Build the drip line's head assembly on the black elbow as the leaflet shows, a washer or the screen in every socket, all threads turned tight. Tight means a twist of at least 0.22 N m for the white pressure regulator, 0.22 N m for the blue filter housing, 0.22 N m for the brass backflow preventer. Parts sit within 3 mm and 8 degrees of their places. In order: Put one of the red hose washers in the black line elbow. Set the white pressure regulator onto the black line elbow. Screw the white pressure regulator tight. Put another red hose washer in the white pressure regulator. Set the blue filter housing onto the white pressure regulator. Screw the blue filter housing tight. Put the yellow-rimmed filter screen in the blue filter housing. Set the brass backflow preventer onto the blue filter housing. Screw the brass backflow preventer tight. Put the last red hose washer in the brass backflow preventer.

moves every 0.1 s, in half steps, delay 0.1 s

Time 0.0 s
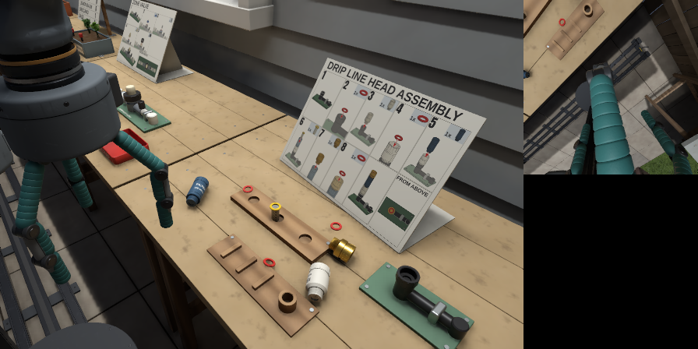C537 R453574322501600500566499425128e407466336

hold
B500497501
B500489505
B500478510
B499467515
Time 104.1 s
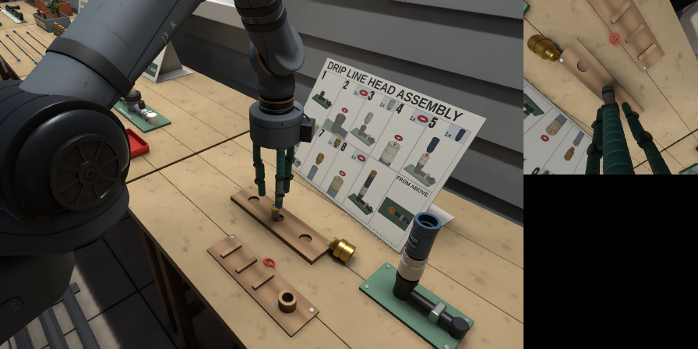C537 R507615392500600500425500434046e487497360

R499514496501500502500
R499520496
R501524496
R501522498
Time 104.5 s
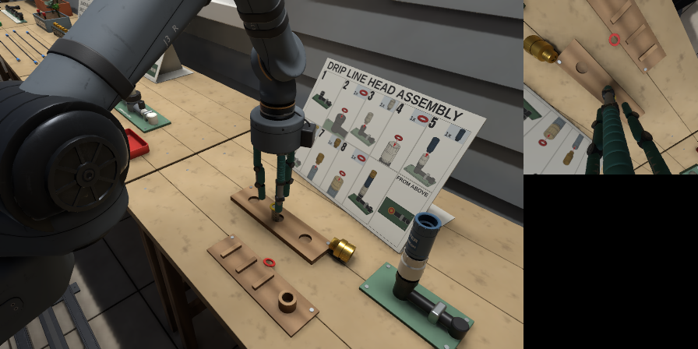C537 R507618391499600500424500434046e488498360

R500516500
R500510500
hold
R500502500
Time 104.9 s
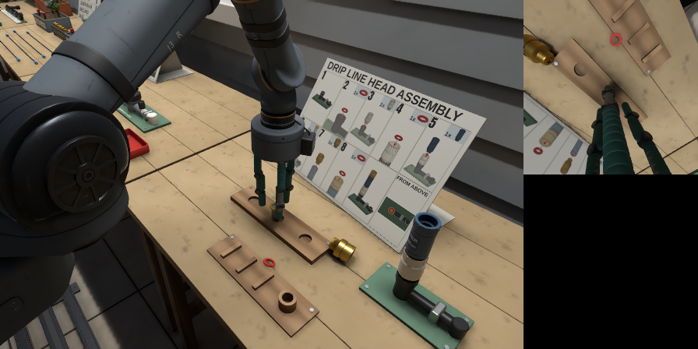C537 R507622391499600500425500434046e489501361

R498500499500500500474
R498500499
hold
hold
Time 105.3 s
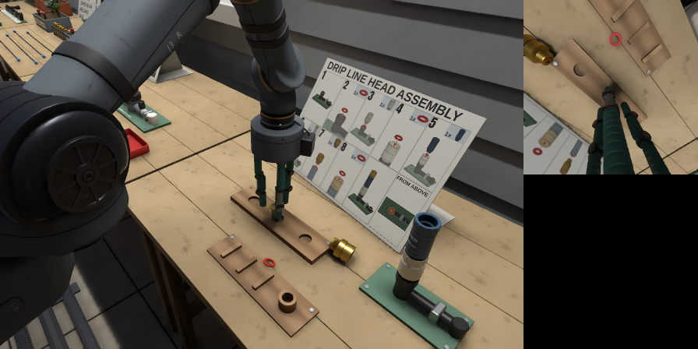C537 R507622391499600500424500434039e489501361

hold
hold
hold
hold
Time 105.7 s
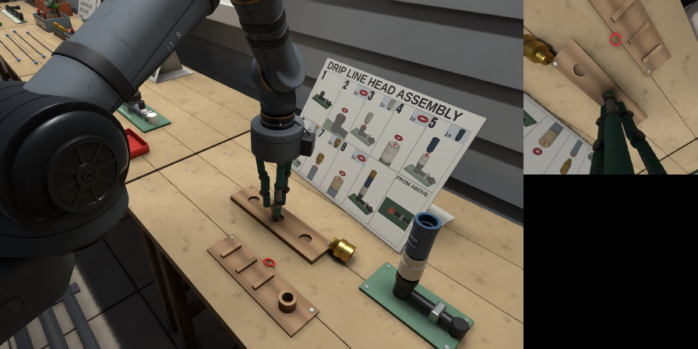C537 R507622391499600500425500434024e489501361

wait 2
R500492500
R502480501500498500500
R508462494500494500500
R517446484500488500500e497468464
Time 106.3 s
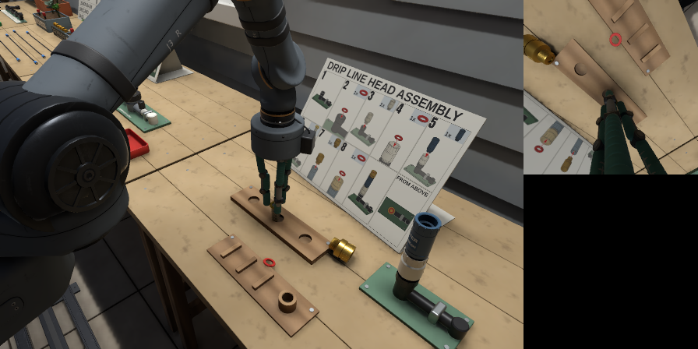C537 R507620391499600501425500434024e488500360

R533436469500476500500
R549432455500464500500
R562434444499454502500
R571438436499448502500
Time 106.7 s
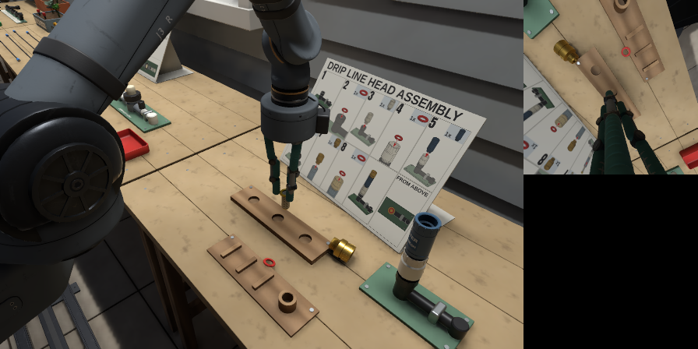C537 R514607385500600501437501422024e489492351

R574438433500444500500
R576438433500444500500
R576436433498444499500
R574438433498444499500
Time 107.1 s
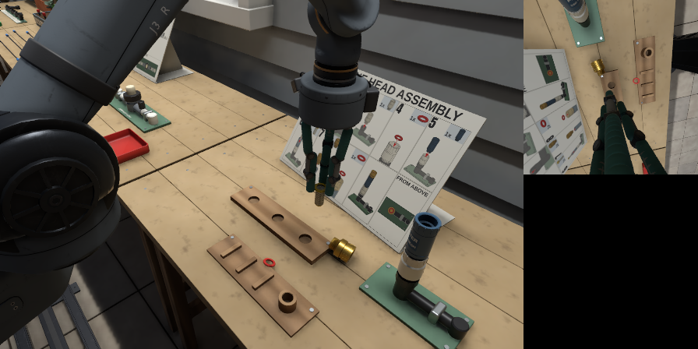C537 R530593371499600501473501404024e494486338

R576438433500444500500
R576440433500444500500
R576444431500444500500
R573452435498446499500
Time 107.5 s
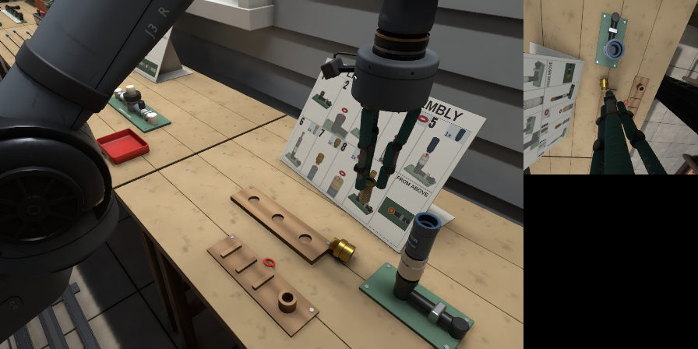C537 R546579357499600501515501401024e499485328

R567472441498450499500
R557490451501458498500
R540506467501470498500
R524512481499482498500
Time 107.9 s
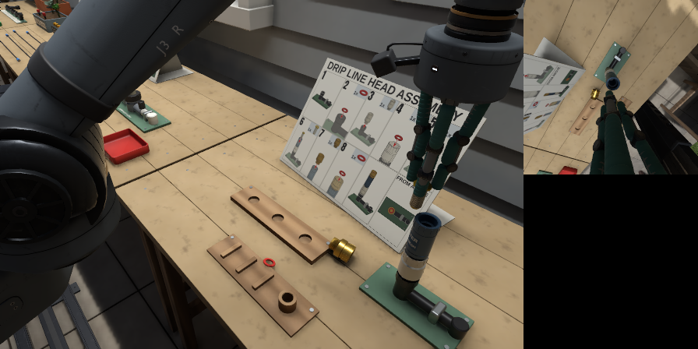C537 R560572344499600501549501413024e506489323

R510508494
R502504499
R500500500500500500500
hold
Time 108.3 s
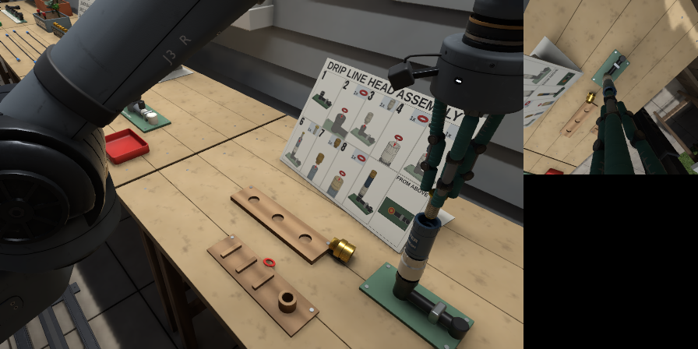C537 R563574341500600500556500417024e508491322

hold
hold
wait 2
R499500502
hold
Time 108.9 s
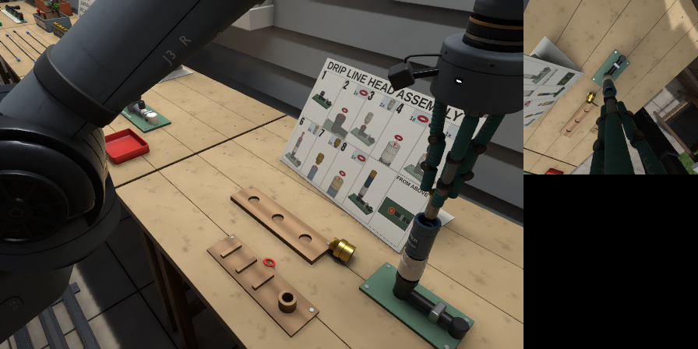C537 R563574341500600500556500417024e508491322

hold
hold
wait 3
R500502500
R498506499
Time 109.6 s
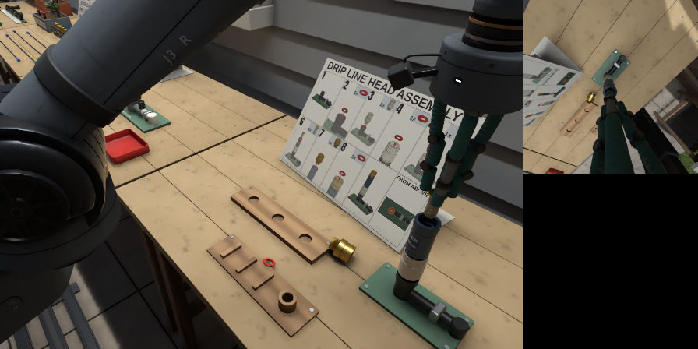C537 R563574342500600500556500417024e508491322

R498514499
R500522500
R500528500
R500532500e503514495
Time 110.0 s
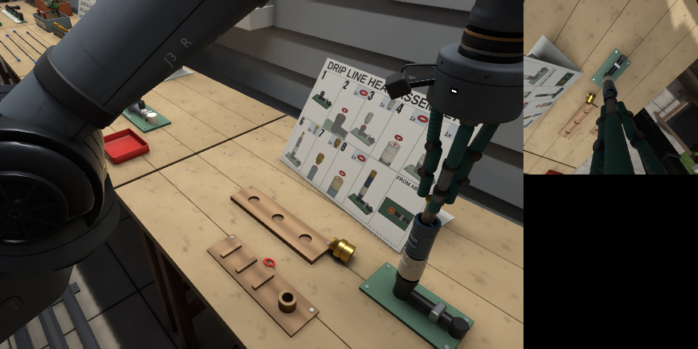C537 R563577342500600500556500417024e509491322

R498532499
R499528498
R500518500
R500512500500500500510
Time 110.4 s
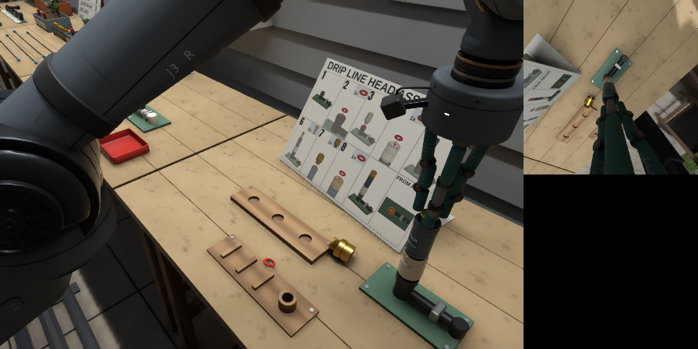C537 R562584341500600500556500417024e510494321

R500506500500500500509
hold
hold
hold
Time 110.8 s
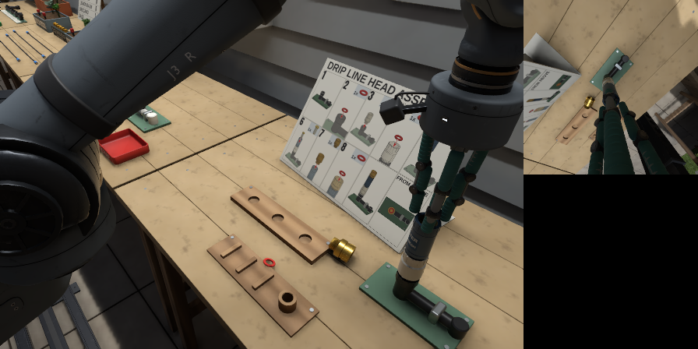C537 R562585341500600500556500417033e510494321

hold
R500490500
R499480502500502500503
R494470509499508502500
R485466519501516502511
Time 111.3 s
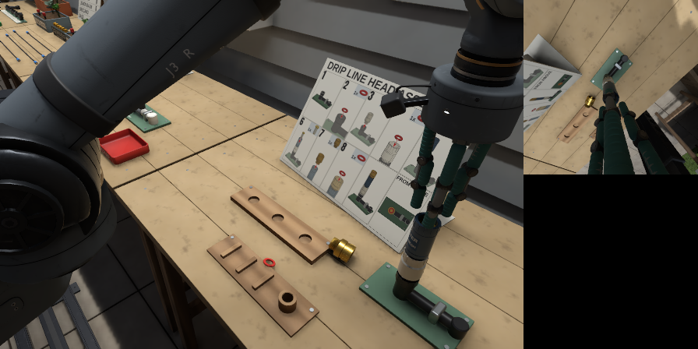C537 R562582342500600500555500416034e509493321

R472474534503532505500
R460492547504546507512
R455520554504552509500
R454548556503552511510
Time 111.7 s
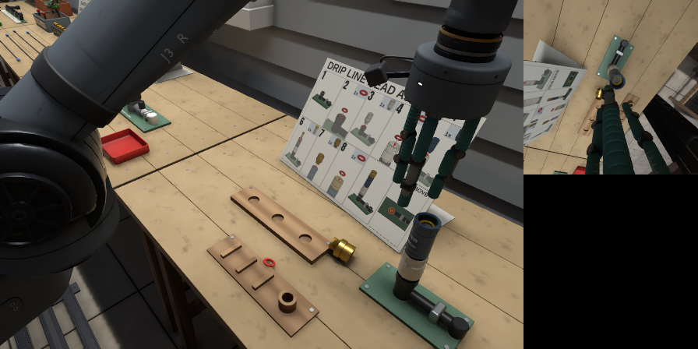C537 R556578350496600504530505405051e507490324

R459578547501546511500
R467596539502536509505
R473608530503528505500e518544517
R480610522501522502500e521554516
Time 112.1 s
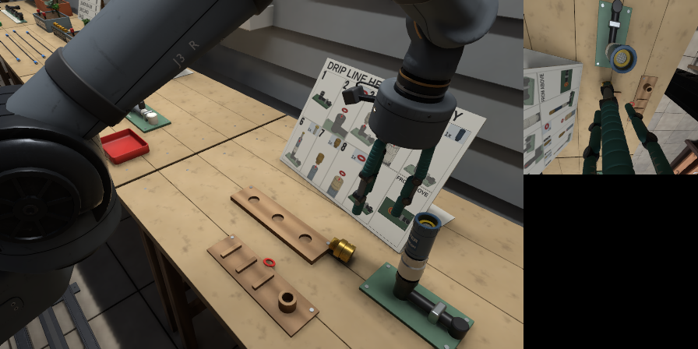C537 R547596360490599507499507400061e508494330

R485602517501518502500
R488588515501514502503
R491562510502510501500
R497538505502506501500
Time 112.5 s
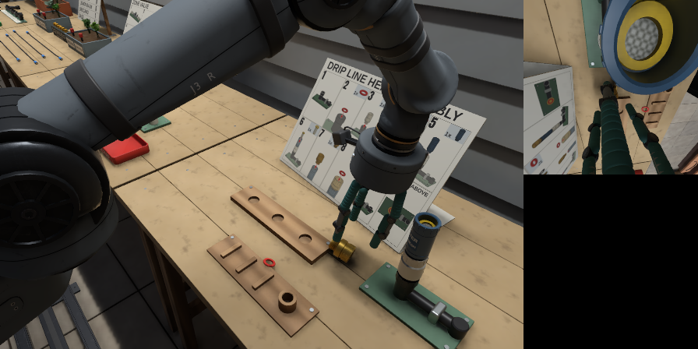C537 R544617363488599508486506401064e512506334

R500516500
hold
R500500500501500498500
hold
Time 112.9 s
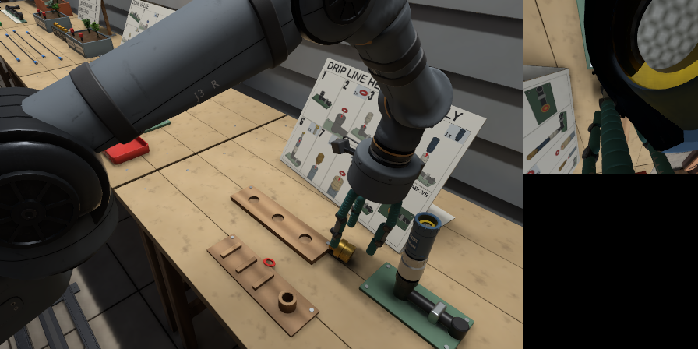C537 R544620364488599509484507401064e513509335

hold
hold
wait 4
R500504500
R501510498500498500500
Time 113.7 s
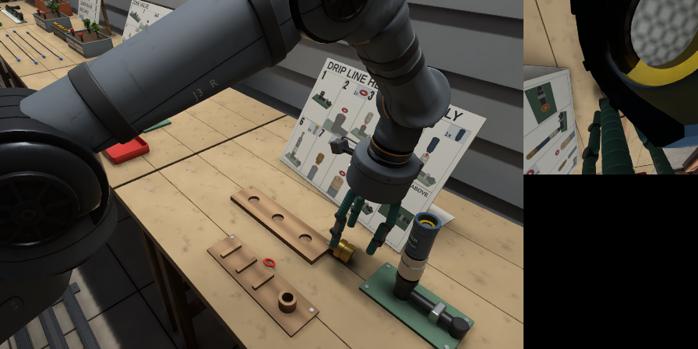C537 R544620364489599509484507401064e513509335

R501520496500496500500
R499530498
R498536499500498500500
R498534501
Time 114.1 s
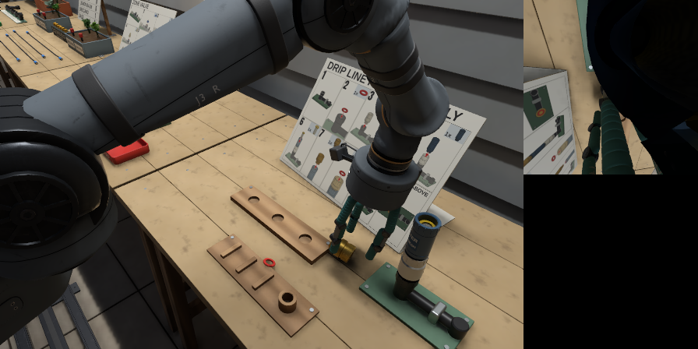C537 R544624363489599509486507401064e514511335

R498526501
R498516501
hold
R500502500
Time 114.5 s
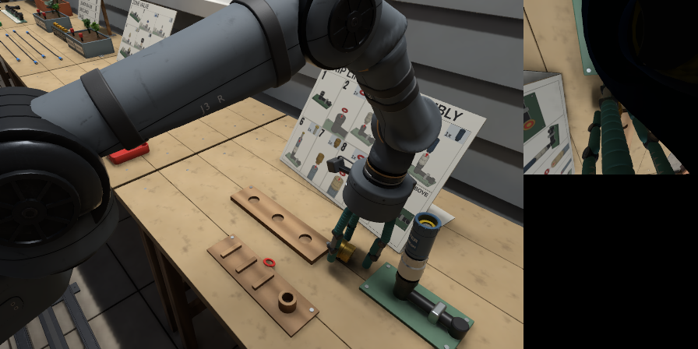C537 R543630363489599508487507401064e515515336

hold
R500500500500500500470
hold
hold
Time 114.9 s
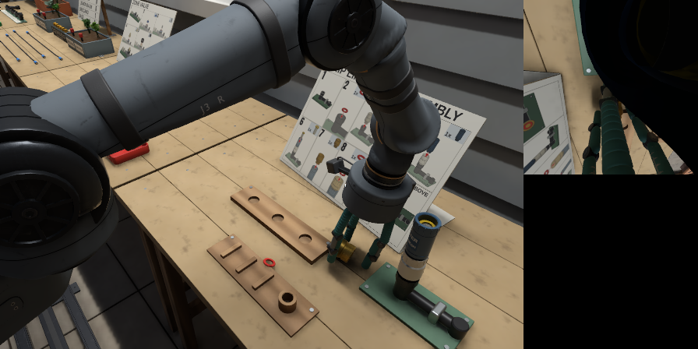C537 R543630363489599509487507401060e515515336

hold
hold
hold
hold
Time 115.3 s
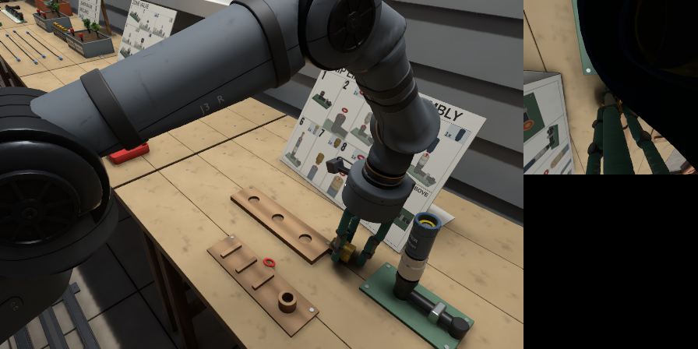C537 R543630363489599508487507401043e515515336

hold
hold
hold
R501490498
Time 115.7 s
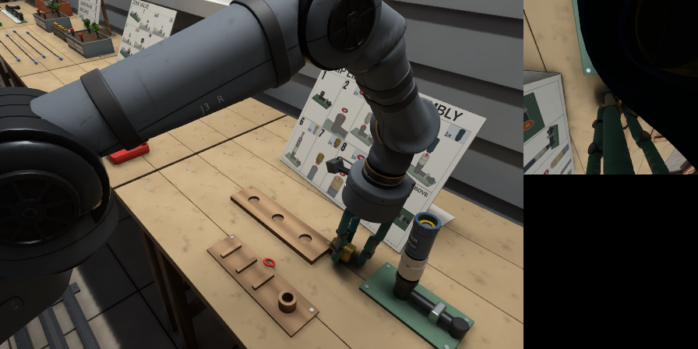C537 R543630363489599508487507401042e515515336

R502478499499500498500
R505460497494500492500
R506444491487500486500
R510430486479500478500
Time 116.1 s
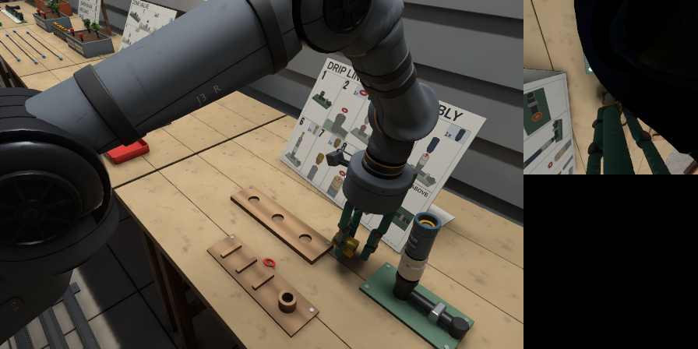C537 R544624363493600506487505401042e513511336

R513424481473500470500
R518420478469500463500e440442523
R521420477465500460500
R523418477465500460500
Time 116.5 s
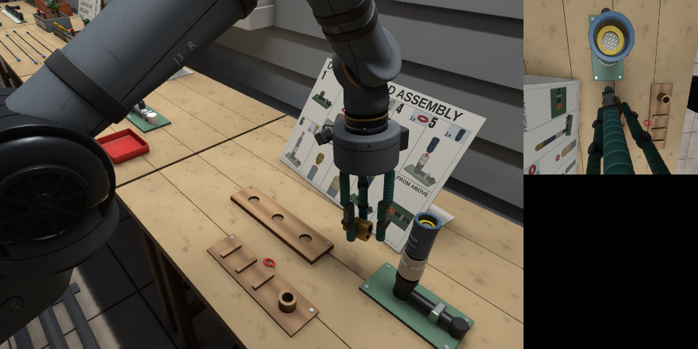C537 R547608358517598487486489402042e503497340

R522418479466500458500
R523420477464500457500
R523424477464502457500
R522430479466502456500
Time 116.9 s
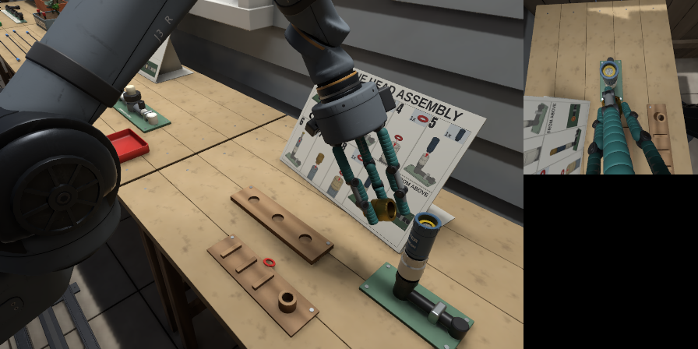C537 R552591353544583465480471406042e492491345

R522438479466500456500
R520448478464500457500
R520456478464500457500
R520468480466500456500
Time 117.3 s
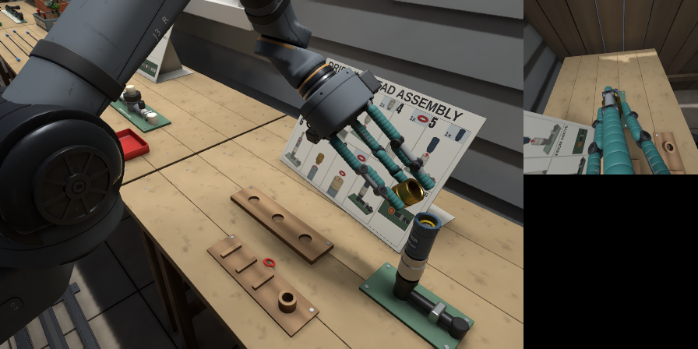C537 R556578349565555448468458415042e487493353

R518478480466500456500
R517486482466500458500
R515494483469500461500
R512506487476500467500
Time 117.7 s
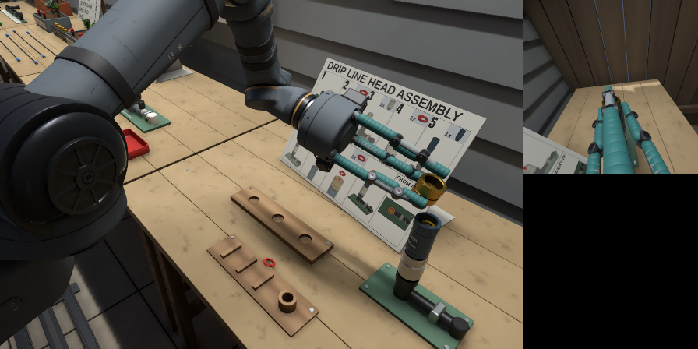C537 R560574345577519439454450426042e488506364

R507512489482500474500
R504512493490500485500
R501510496495498495500
R499506498
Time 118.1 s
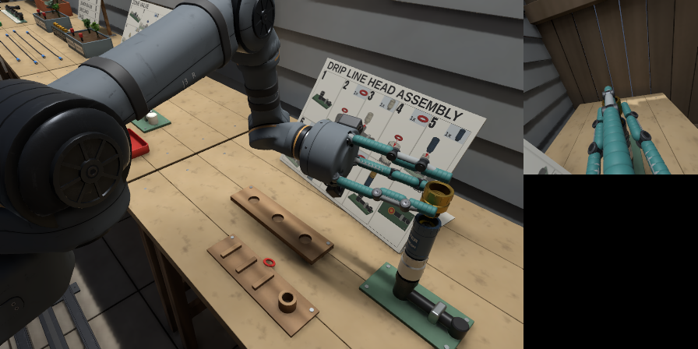C537 R562576343578500438446451432042e492522369

hold
hold
hold
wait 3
R500502500498500499500
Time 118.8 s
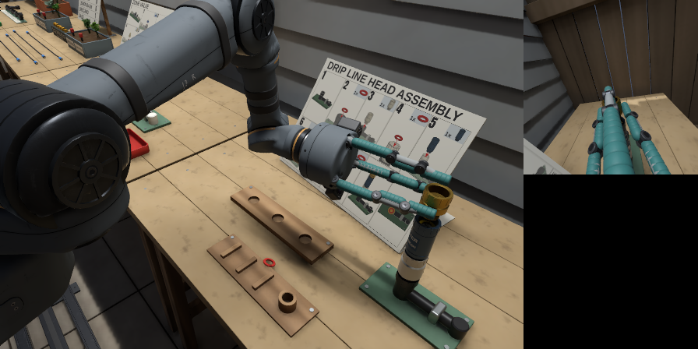C537 R562577343579500438447450432042e492523369

hold
R500506500
R500510500
R500512500
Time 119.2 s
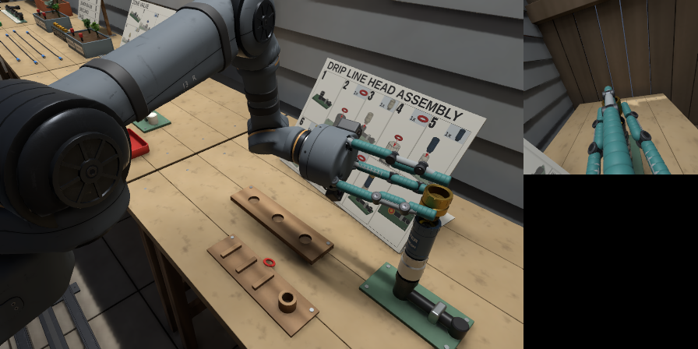C537 R562578343579499438446450432042e492524370

R500512500
R500510500
R500508500
R500506500
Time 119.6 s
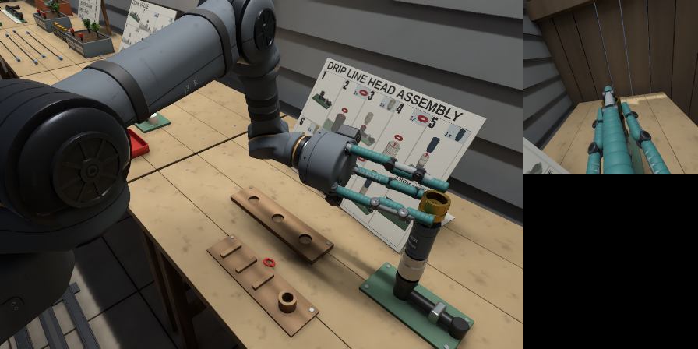C537 R562580343579499438446450432042e492526370

R500506500500500500500
hold
hold
R500506500501500502518
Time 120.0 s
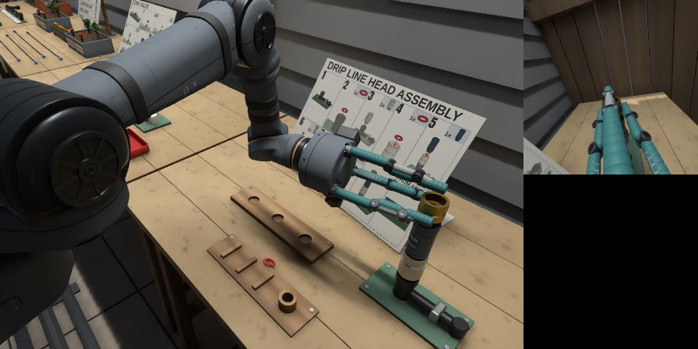C537 R561581343579499438446450432042e492527370

hold
hold
R502502501500500500500
R500500500
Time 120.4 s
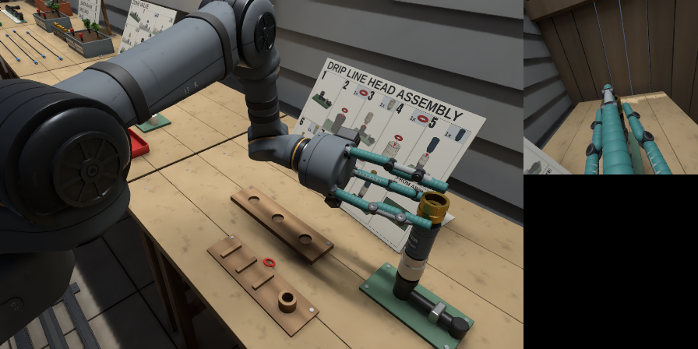C537 R562581343579499438446450432054e492527370

hold
R500500500503500505500
R500500500511500513500
R501498498519500524500
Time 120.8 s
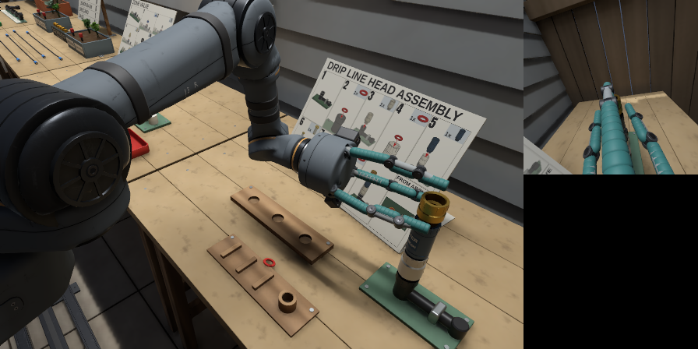C537 R562582343579501438447450432060e492526370

R501500496527502532500
R503500495533502540500
R503500497534502542500
R501500496534502542500
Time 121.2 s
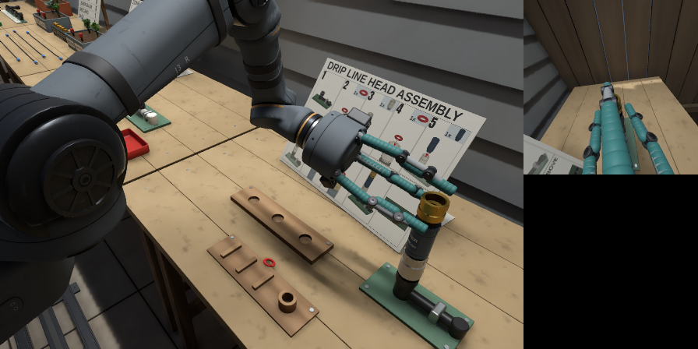C537 R562582342575529441458452423060e491509362

R501502498534500542500
R502502499534500542500
R502502499532500542500
R502500499532500542500
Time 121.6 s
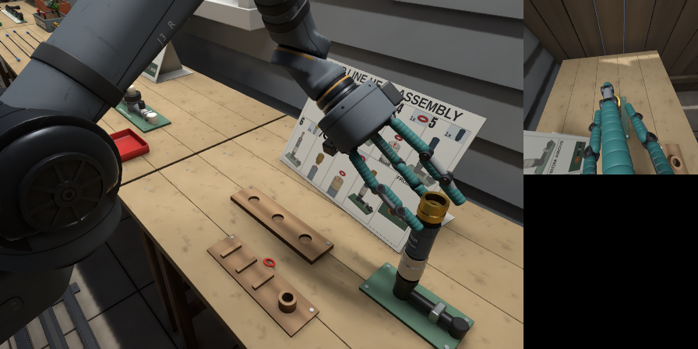C537 R562582342561563452471461412060e492492347

R502500501534502542500
R502500501534502542500
R502500499534500542500
R502500499534500542500
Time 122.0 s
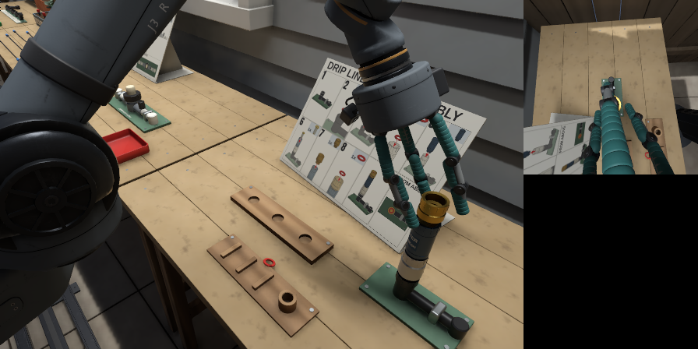C537 R562581342537588470480476405060e496484334

R501500498534500542500
R500502500531500537500
R500502500525500530500
R499502502516500519500
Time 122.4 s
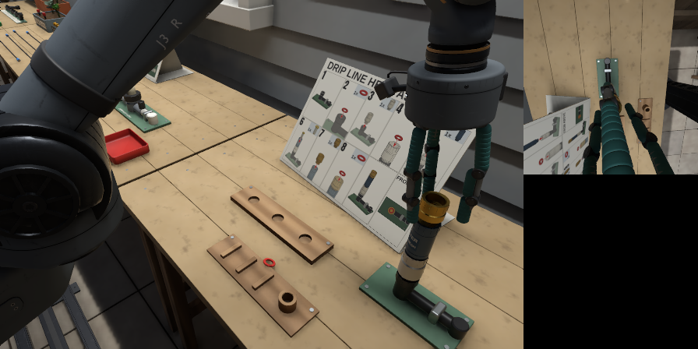C537 R563581341509599493485494401060e505488325

hold
R498502501501500502500
hold
hold
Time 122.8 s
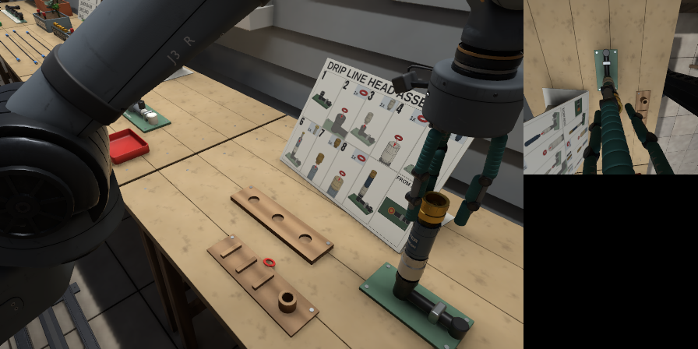C537 R563581342501600500485500401060e509491323

hold
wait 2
R500500500500500500488
R500500500502500501471
hold
